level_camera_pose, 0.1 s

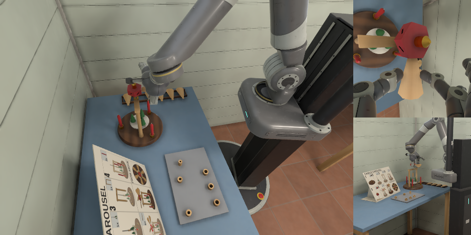R -80 498 583, -25 79 57, -13 -61 79, 30, tips 0 -29 175, 30 101 173, 0 25 178, -30 101 173. Base. Camera 774, 5 76 65, 100 -6 0
R480625396475579557487439579030t500500500i500500500m500500500r500500500 B500500500

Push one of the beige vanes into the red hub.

R480625398467579552476440576016t500504499m500493498
